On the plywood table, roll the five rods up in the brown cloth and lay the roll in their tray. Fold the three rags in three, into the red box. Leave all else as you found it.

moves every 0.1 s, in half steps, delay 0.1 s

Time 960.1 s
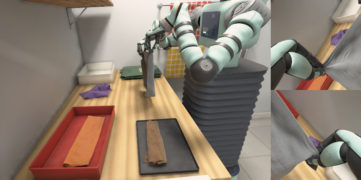C526 R511555502489598486405485473000t512534605i518540605m505540606e563553574 L519538445483599500594516471000t511470605i515457605m504459605e561547385

R537456503511508505500 L521500488500502500500
R539456500510508502500 L522500489499502502500
R540456498509508501500 L522502489497504501500
R540458498509508501500e458452490 L524502490498504499500
R532468500507508500500e469482474 L520500492
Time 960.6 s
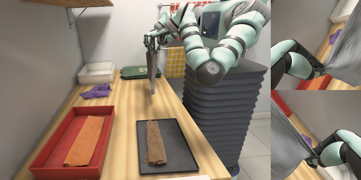C526 R521543503483598496404482480000t512534605i518540605m505540606e555544573 L525539442482598499593516467000t511470605i515457605m504458605e565549381

R519476501506506499500e486520456 L513498495
R508484498503502499500e495522465 L508498496
L504498498
R502496501
hold
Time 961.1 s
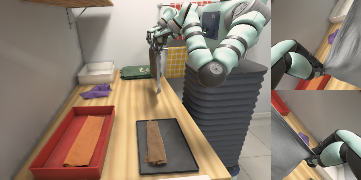C526 R524539503483598500403483482000t512534605i518541605m505540606e551544566 L527539441483598500593516467000t511470605i515457605m504458606e566548379

hold
hold
hold
hold
hold
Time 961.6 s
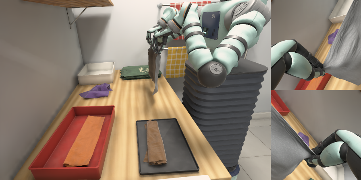C526 R524539503483598500403483482000t512534605i518541605m505540606e550544566 L527539441483598500593516467000t511470605i515457605m504458606e566548379

hold
hold
hold
hold
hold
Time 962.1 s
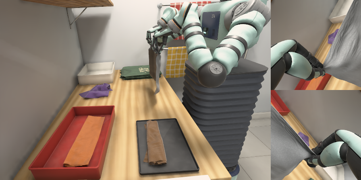C526 R524539503483598500403483482000t512534605i518541605m505540606e550544566 L527539441483598500593516467000t511470605i515457605m504458606e566548379

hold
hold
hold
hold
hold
